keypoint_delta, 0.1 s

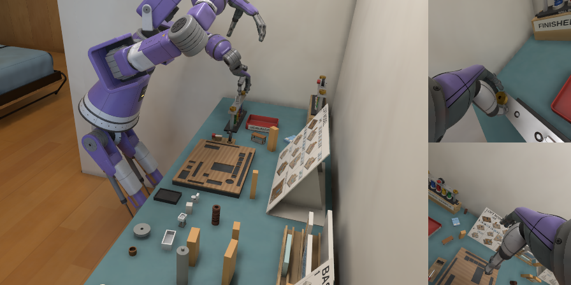R 125 248 1283, 0 100 0, 97 0 -26, 96, tips 15 -12 123, 21 106 124, 4 106 125, -13 107 122. L 187 629 1760, 0 100 -1, -62 -1 -79, 38, tips 15 -20 124, 24 -73 125, 6 -74 126, -10 -41 66. Base. Camera 1552, 3 47 88, 100 -6 0

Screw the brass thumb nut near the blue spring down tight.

R500500500 L501501499513500499483499507t500498500i500503500m500503500r500500500
